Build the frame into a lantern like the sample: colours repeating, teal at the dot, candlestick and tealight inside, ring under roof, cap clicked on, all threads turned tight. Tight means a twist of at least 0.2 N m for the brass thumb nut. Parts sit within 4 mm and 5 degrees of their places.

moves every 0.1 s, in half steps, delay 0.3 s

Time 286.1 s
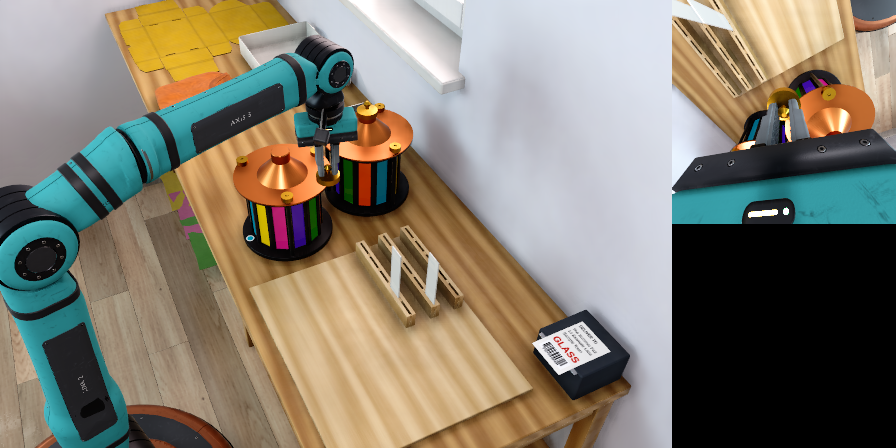C543 R486704510500600499402500483015

R407500594
R432518570
R457528542
R479526520
hold
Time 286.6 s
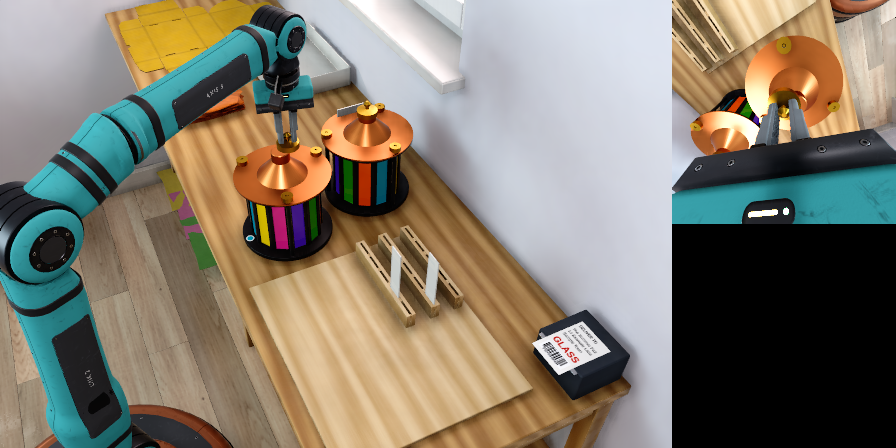C543 R467701529500600499402500482015

hold
hold
hold
hold
hold
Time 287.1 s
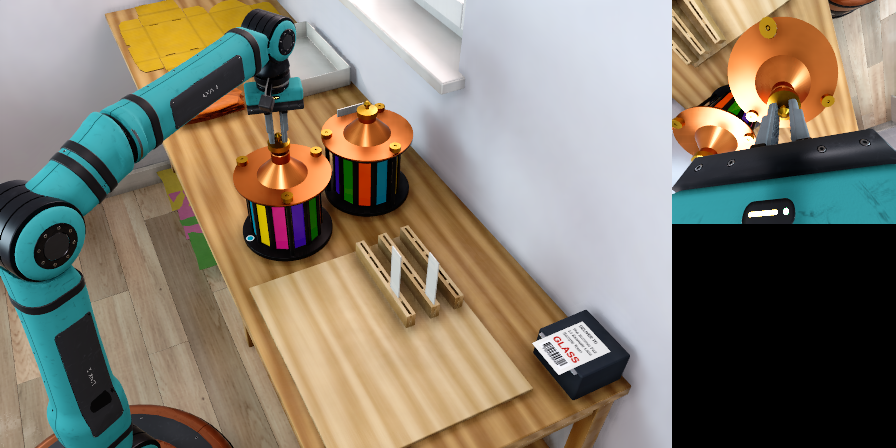C543 R464705532500600500402500483015

R500498496
R501498494
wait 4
R499498497
R500502496
R500504496
R500508496
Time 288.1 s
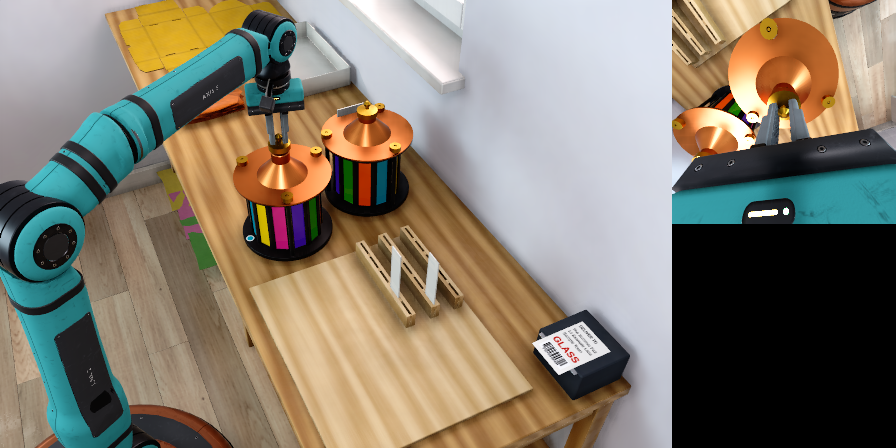C543 R465705532500600500402500483015

R499510497
R499512497
R499512497
R499512497
hold
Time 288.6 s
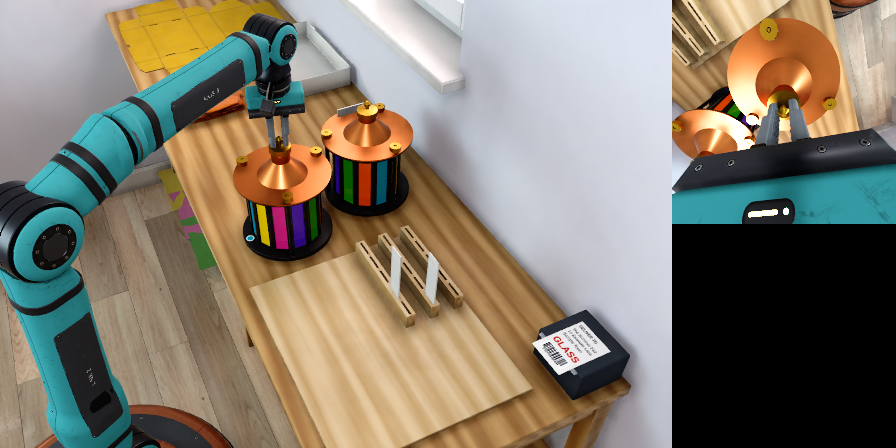C543 R465707532500600500402500483015

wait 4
R499504497
R499508497
R499512497
R499514497
R499514497
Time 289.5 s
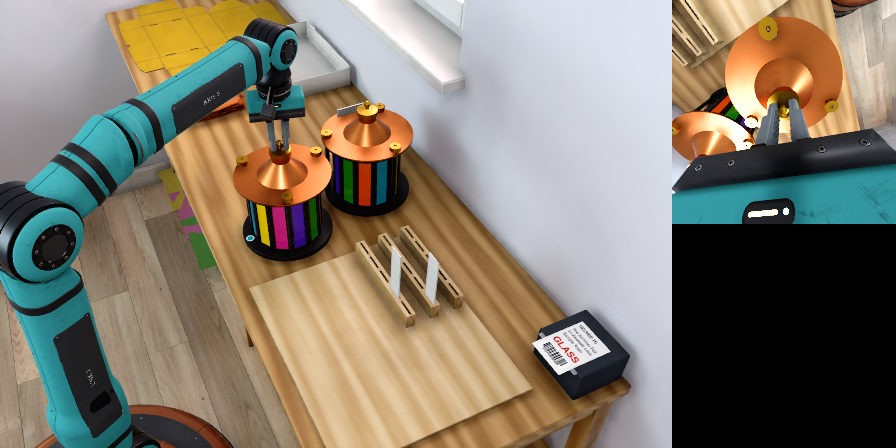C543 R465709532500600500402500483015

hold
hold
R499508497
R499502497
R499496497
R499492497
hold
hold
R499490497
hold
hold
R499496497
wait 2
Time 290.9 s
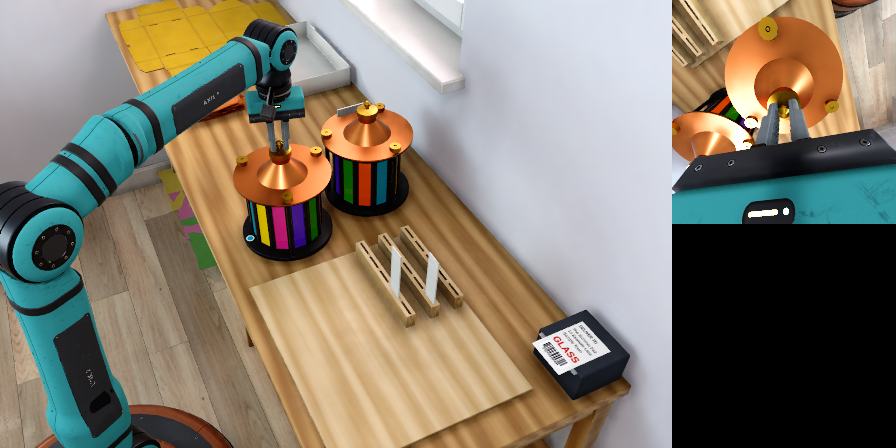C543 R465709532500600500402500483015

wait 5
R499498497500500500540
R499498497500500500540
R499498497500500500533
hold
hold
hold
R499490497
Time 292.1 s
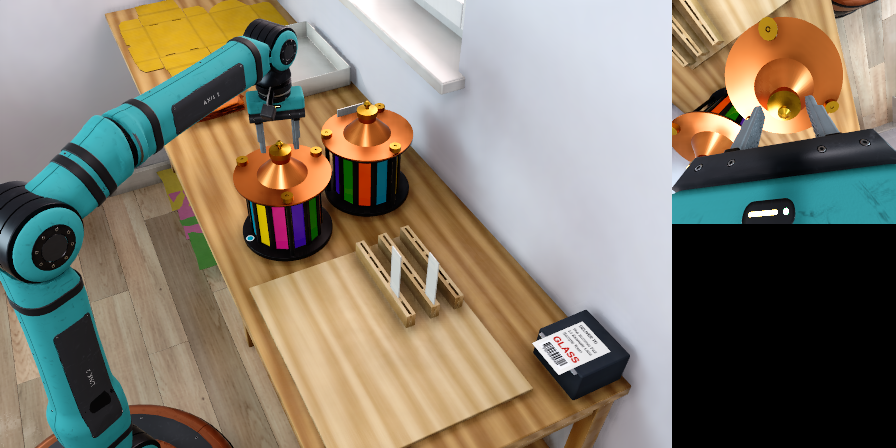C543 R465709532500600500402500483060

R499464497
R498434496
R490402485
R478388469
R460396440
R444416417
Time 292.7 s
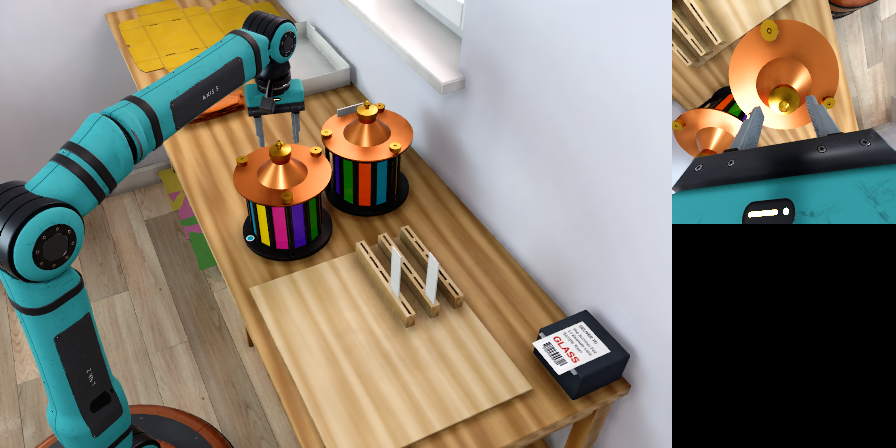C543 R465702531500600500402500483060

R434440402
R434458402
R446474418
R460482438
R475490463
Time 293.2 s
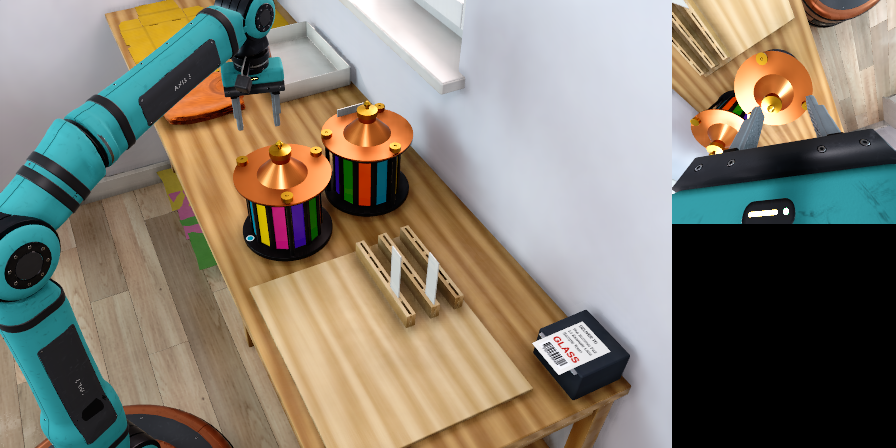C543 R455686517500600500402500483060

hold
hold
hold
hold
hold
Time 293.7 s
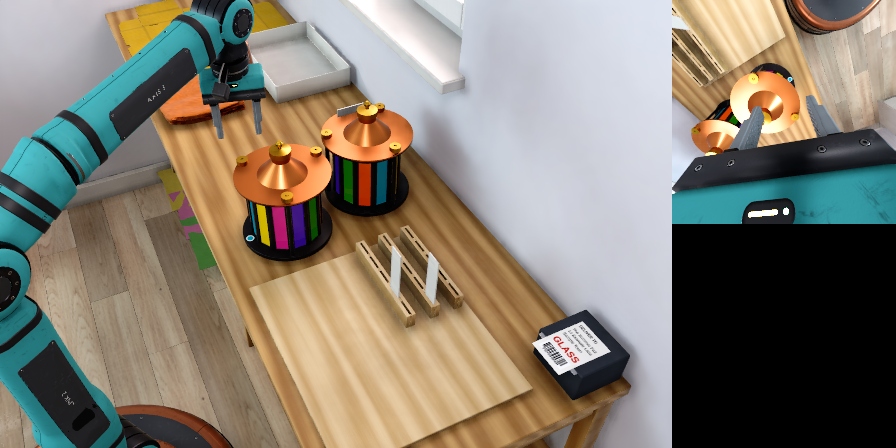C543 R449684509500600500402500483060

hold
hold
hold
hold
hold
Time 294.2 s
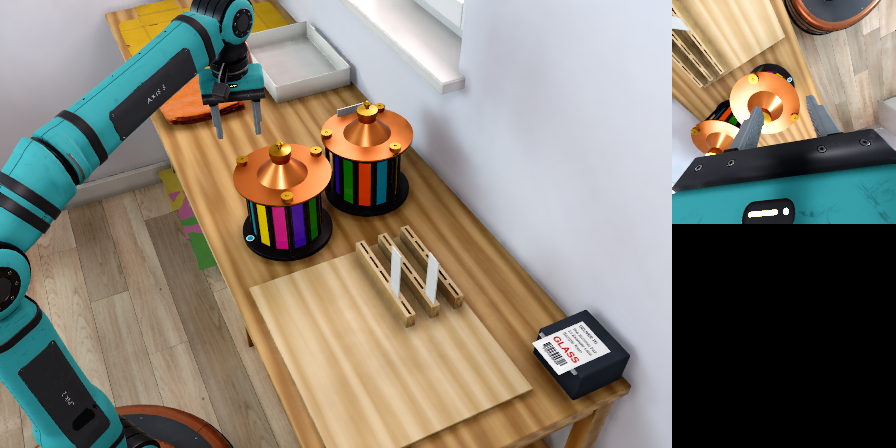C543 R449684509500600500402500483060

hold
hold
